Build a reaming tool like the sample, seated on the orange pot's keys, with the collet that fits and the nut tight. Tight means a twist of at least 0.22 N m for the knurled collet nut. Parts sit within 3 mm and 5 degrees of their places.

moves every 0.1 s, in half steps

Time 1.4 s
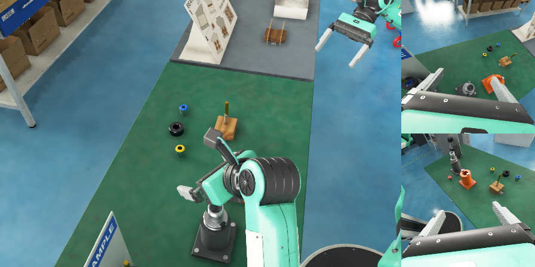C547 R597654474441561447434501575110e708672511 L499643357455568558577497564110e531664254

R502498499 L502498499
B502499505
B506497516
L501500498 B512494532
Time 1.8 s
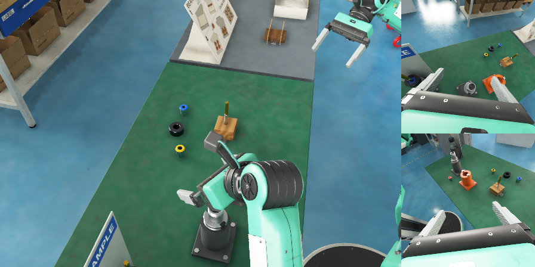C547 R593654473443561446432501573110e704672513 L499643354453568556574497567110e533663252

B518492547
B523490560
B526489567
B527488570
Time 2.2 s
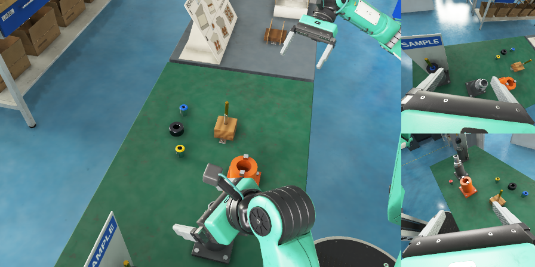C547 R568654470453561436420501560110e673672527 L496643336444568547562497579110e547664242

B527489570
B525490567
B521491558
B516492545
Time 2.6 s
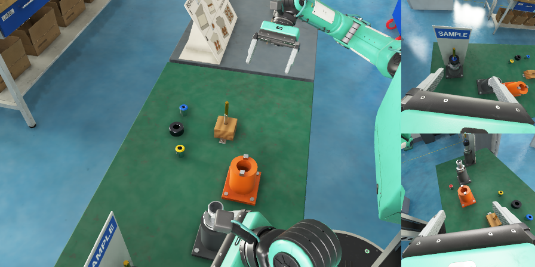C547 R543654461466561429410501544110e635672537 L497643316436568536546496589110e565664233

R506498498 B511495529
B505498513
hold
hold
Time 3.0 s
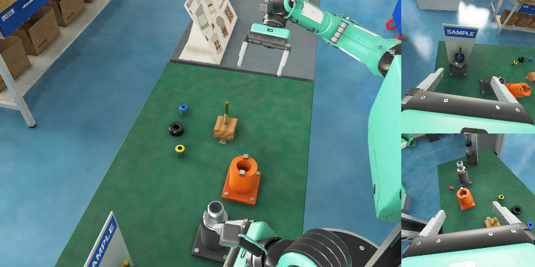C547 R539654459468561428409501541110e624672538 L498643312435568534543496590110e571664231

hold
hold
hold
hold
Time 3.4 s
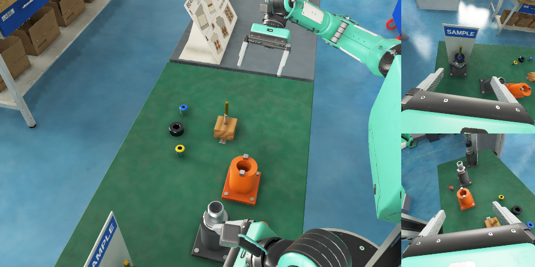C547 R539654459468561428409501541110e624672538 L498643312435568534543497590110e571664231

hold
R498502486500498500460
R490510470500496500460
R479520445500492500468
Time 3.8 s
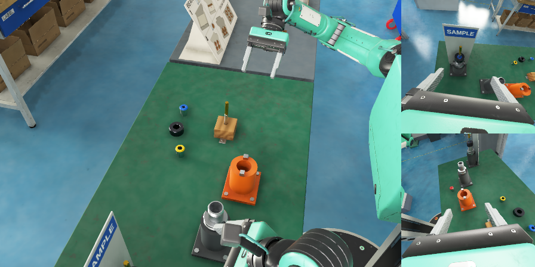C547 R538656455470561427408501539070e621673537 L498643312435568534543497590110e571664231

R472526422500488500500
R467532407500484502500
R466534401500484502500
R464534401500484500500
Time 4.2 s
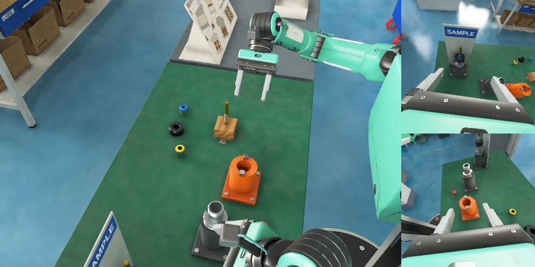C547 R530663435478561424404501528066e603682529 L498643312435568534543497590110e571664231

R464532401500486500500
R464534401500486502500
R464534403500484502500
R466534405500484502500
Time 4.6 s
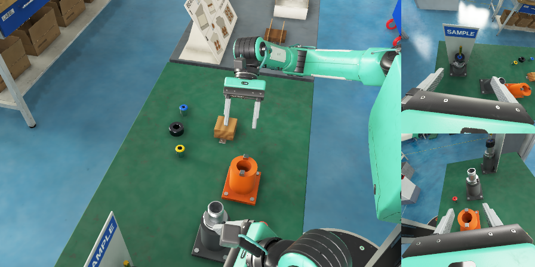C547 R522671414487562422401501517066e584688516 L498643312435568534543497590110e571664231

R464532405500486502500
R464534405500486500500
R464534405500486500500
R464534403500484502500
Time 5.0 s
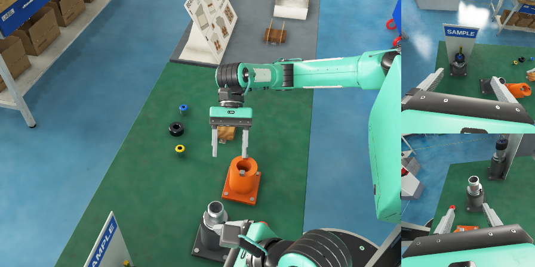C547 R514678393496562421400501506066e570691500 L498643312435568534543497590110e571664231

R464534405498484502500
R467532409498486500500
R468530417500488500500
R475522438500492502500
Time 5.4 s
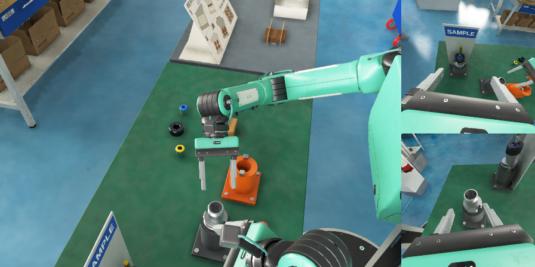C547 R507685374505562421400501495066e559692483 L498643312435568534543496590110e571664231

R486514464500496502500
R496506485500498502500
hold
hold
hold
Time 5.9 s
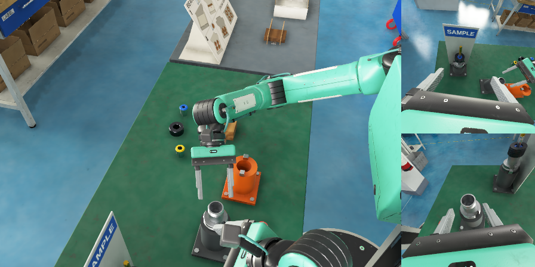C547 R505686370505562421400500493066e557692479 L498643312435568534543496590110e571664231

hold
hold
R504496502
R503496504
hold
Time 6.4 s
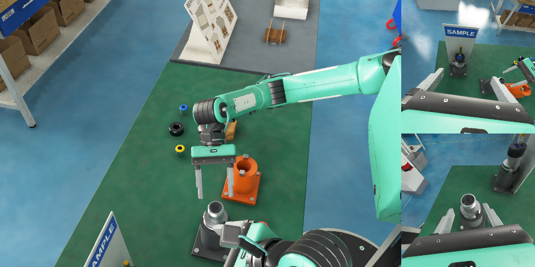C547 R506686371505562421400500493066e557692479 L498643312435568534543496590110e571664231

hold
hold
R503502492
R502508484
R501516474
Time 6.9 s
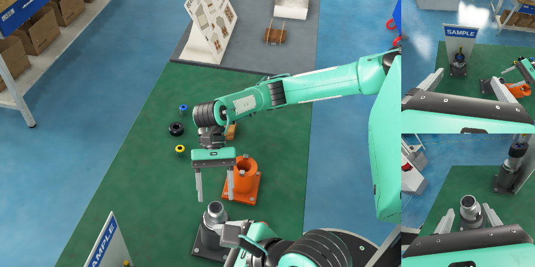C547 R505688368505562421400500493066e557693478 L498643312435568534543496590110e571664231

R502520466498500500500
R503522464e498516468
R504522470e498516469
R505518476500500500500
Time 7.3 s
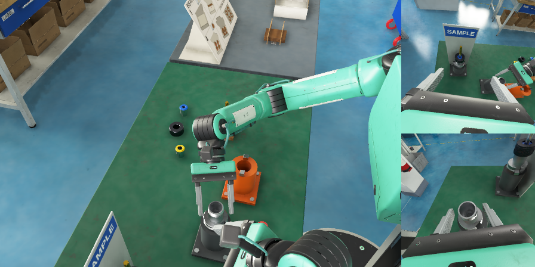C547 R506692361506561421400500493066e557696472 L498643312435568534543496590110e571664231

R504512484
R503506492
hold
hold
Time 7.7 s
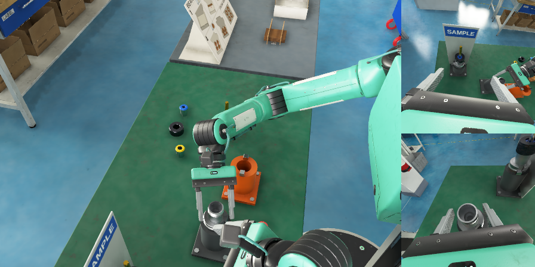C547 R506694359506561421400500493066e557697471 L498643312435568534543496590110e571663231

R502496500500500500460
R502498500500500500460
R502498502500500500464
R504498502
hold
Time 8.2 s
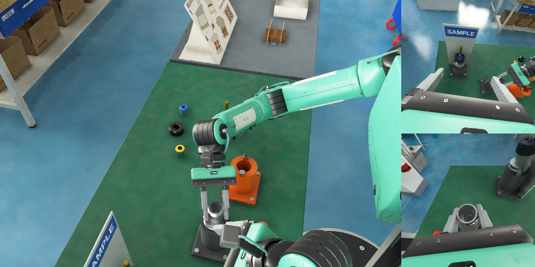C547 R506694359506561421400500493039e557696471 L498643312435568534543496590110e571664231

hold
R504484502
R504468502
R502438502500502500500
R502414502500508502500
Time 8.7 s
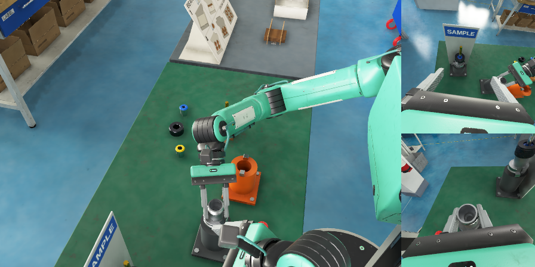C547 R505689359506562422400501494039e555694471 L498644312435568534543496590110e571663231

R501398504498518502500
R500400504498526502500
R498406504498530502500
R499414506498530500500
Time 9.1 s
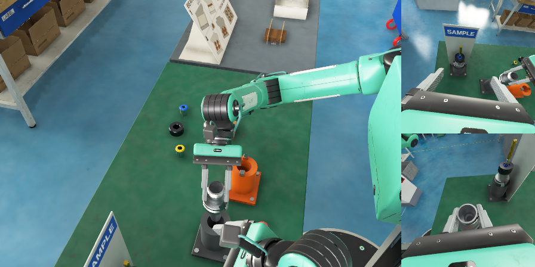C547 R505671360492562422401500511039e550684472 L498643312435568534543496590110e571663231

R506430517498528500500
R512452532500526500500e501486520
R524474553500526502500
R531486572500530502500
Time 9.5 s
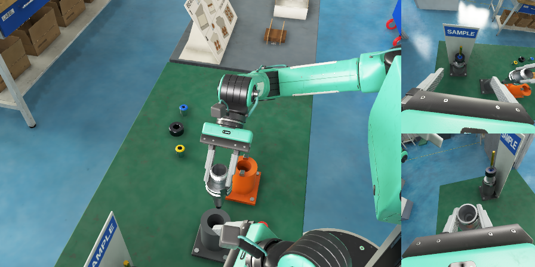C547 R507661365476562425405500530039e551681477 L498643312435568534543496590110e571663231

R537492587498534500500
R543494592498536500500
R545496594500536500500
R543494594500536500500
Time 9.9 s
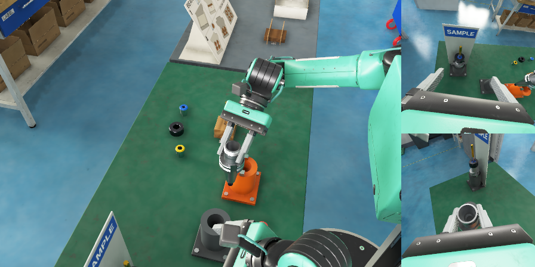C547 R515661384458561434416500554039e559683493 L498643312435568534543496590110e571664231

R541494594500536500500
R539496590500534500500
R533498575500528502500
R527502556500522502500
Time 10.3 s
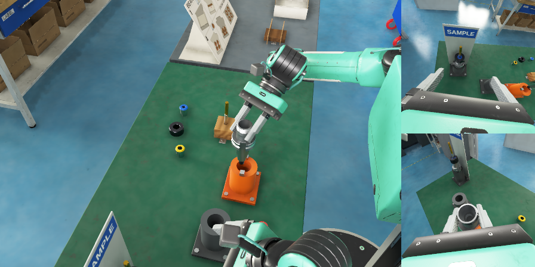C547 R522661402443561446431500573039e569683505 L498643312435568534543496590110e571664231

R518518536500514500500
R511532522500508500500
R507534511
R507526505
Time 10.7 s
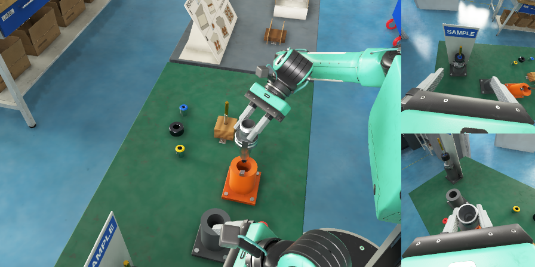C547 R524668407439561450437500577039e576687509 L498643312435568534543496590110e571664231

R506512503
hold
hold
hold
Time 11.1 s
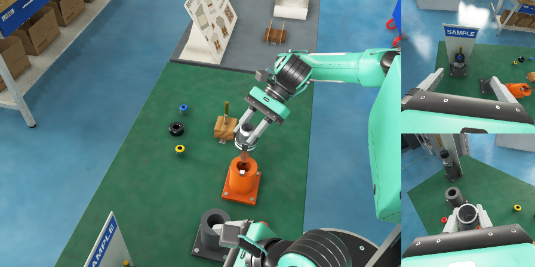C547 R524670407439561450437500577039e577688510 L498643312435568534543496590110e571664231

R506506503
R506520503
R508538501
R508550501
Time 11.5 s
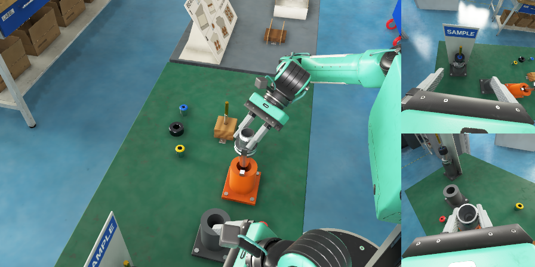C547 R524677407439561450437500577039e581692510 L498643312435568534543496590110e571664231

R508556501
R508554501
R508542503
R508532503
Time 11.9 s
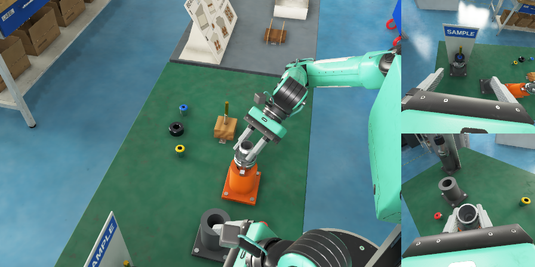C547 R524689407439561450437500577039e588699511 L498643312435568534543496590110e571664231

R506520503
R506514501
R506510501500500500500
R508510501
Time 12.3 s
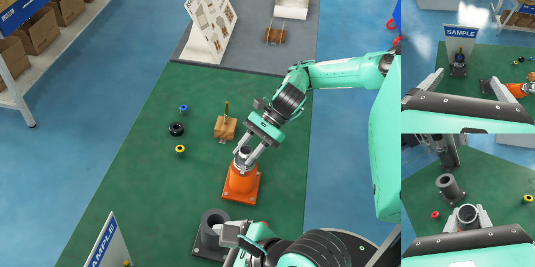C547 R524694407438561450437500578039e591701511 L498643312435568534543496590110e571664231

R508504501
hold
hold
hold
R504492502500500500500
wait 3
R504498500500500502523
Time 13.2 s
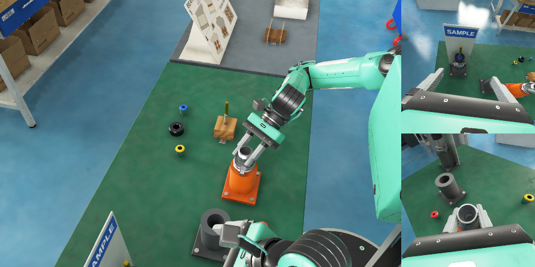C547 R524694407439561450437500578039e592702511 L498643312435568534543496590110e571664231

hold
hold
hold
R502496502500500498500
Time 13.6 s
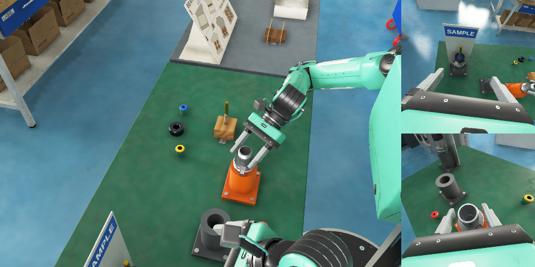C547 R524694407438560450437500578062e592702511 L498643312435568534543496590110e571664231

R504482502
R506460501500500498500
R504430500
R499414508
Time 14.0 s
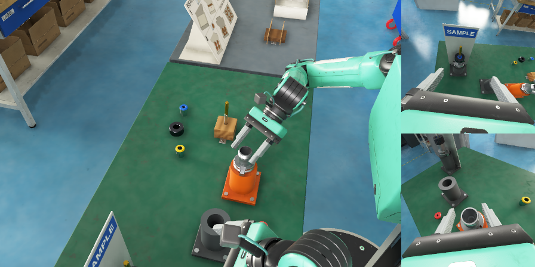C547 R525686407439561450437500578062e587698510 L498643312435568534543496590110e571664231

R495422522500502500500
R491438539500504500500
R484460564500508500500
R479478586500510500494
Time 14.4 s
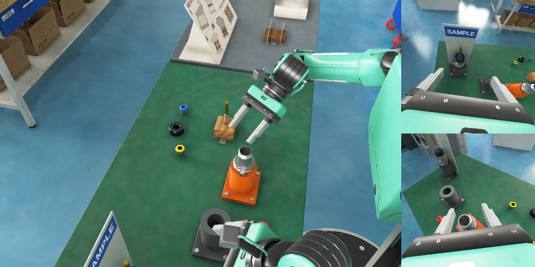C547 R522673415437562452439500580062e584690514 L498643312435568534543496590110e571664231

R475490602500512500500
R474494610500512502500
R472496611500512502500
R472496611500514500500e571470547
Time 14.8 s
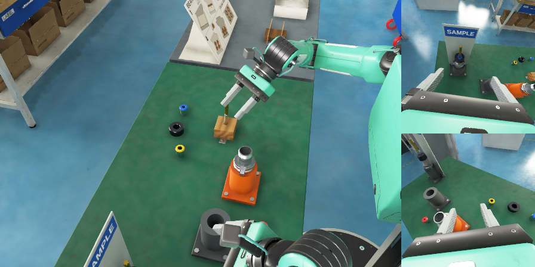C547 R516671437433561457446500584056e599685526 L498643312435568534543496590110e571664231

R470500613500514500500
R468508611502514500500
R464522606502514500500
R461534602500516500500
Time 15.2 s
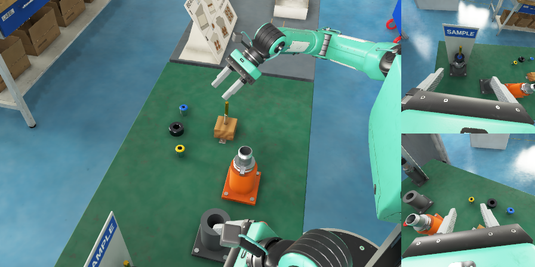C547 R508673460430561464455500589056e612680533 L498643312435568534543496590110e571664231

R460548594500516500500
R459560586502514502500
R458570575502514502500
R459578567500514500500
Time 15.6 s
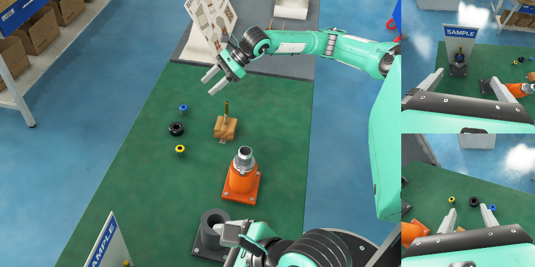C547 R499686478426561472465500594056e619682534 L498643312435568534543496590110e571664231

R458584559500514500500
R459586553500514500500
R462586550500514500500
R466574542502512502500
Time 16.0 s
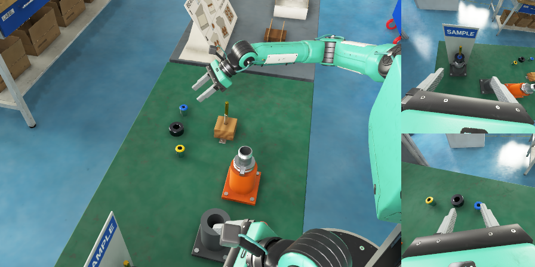C547 R490704490424561479474501597056e619688531 L498643312435568534543496590110e571664231

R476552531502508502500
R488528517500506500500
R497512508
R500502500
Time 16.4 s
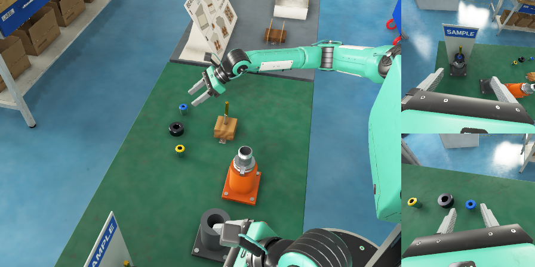C547 R486712495423561483478500598056e618692529 L498643312435568534543497590110e571664231

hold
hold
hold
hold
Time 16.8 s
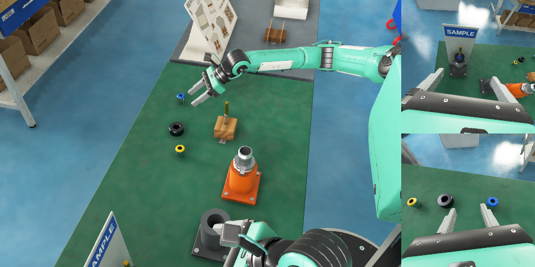C547 R486712495423561483478500598056e618692529 L498643312435568534543497590110e571664231

R502498498
hold
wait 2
R501498508
R497498522500502502500
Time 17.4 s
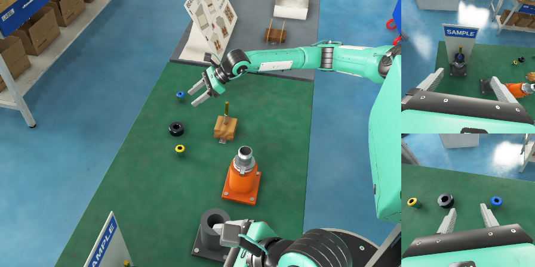C547 R485712495423561483478500598056e618692529 L498643312435568534543496590110e571664231

R493496541500506502500
R491496557500510502500
R488496567502510502500
R490498565502510502500
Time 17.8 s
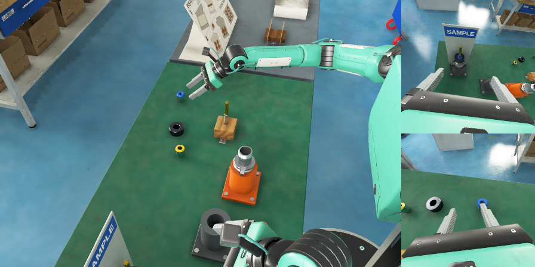C547 R483712506421560487484500599056e618690529 L498643312435568534543497590110e571664231

R492498549
R496496532500504502500
hold
R501498504500502500500
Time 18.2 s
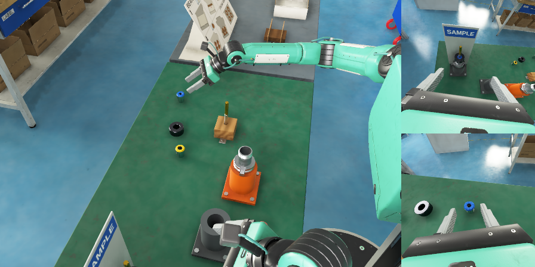C547 R481711513420559490487500599056e618689530 L498643312435568534543497590110e571664231

hold
hold
R492508499
R482518498
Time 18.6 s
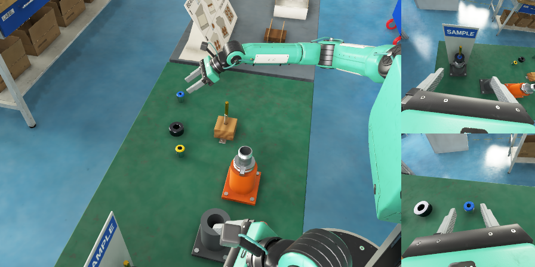C547 R481712513420560490488500599056e617690529 L498643312435568534543497590110e571664231

R472530497
R466536496
R470532496
R480524498
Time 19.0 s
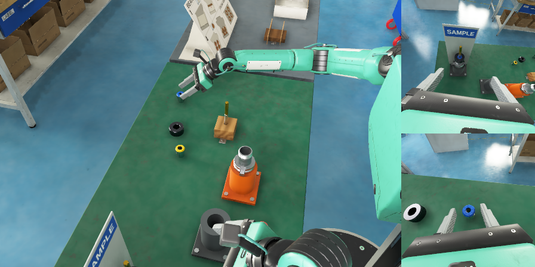C547 R474719513420560490488500599056e611694526 L498643312435568534543497590110e571664231

R492510499
R498502500
hold
R502498500500500500460
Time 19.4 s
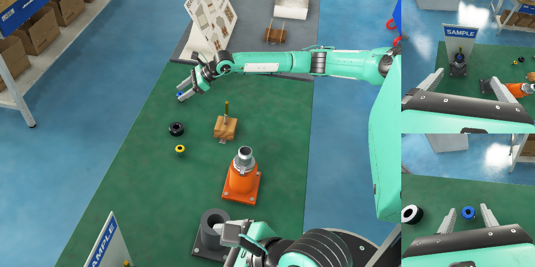C547 R472721513420560490488500599056e610695525 L498643312435568534543497590110e571664231

R502498500500500500460
R502498500500500500460
R502498500500502500481
hold
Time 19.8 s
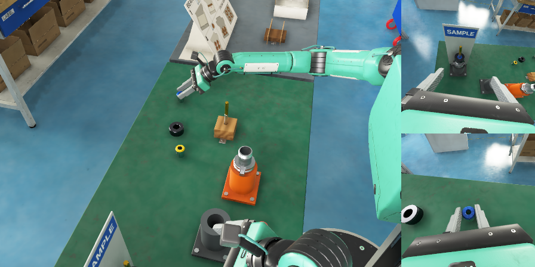C547 R472721513420560491488500599031e610695525 L498643312435568534543497590110e571664231

R502498498500500500500
hold
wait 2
R502484500
R502468500500498500500
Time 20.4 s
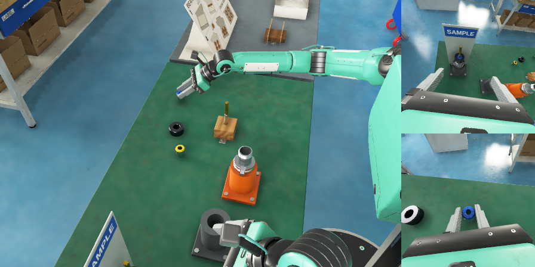C547 R472719513420560491488500599031e610695525 L498643312435568534543497590110e571664231

R502444500500494500500
R504430497500490500500
R508432485500486500500
R516446470500484500500
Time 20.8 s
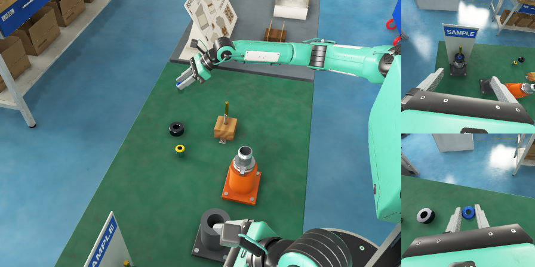C547 R473707510422560484480500598031e609690527 L498643312435568534543497590110e571664231

R527454447498482502500e508480513
R537458430498480500500
R543458415500478500500
R546458409500476500500
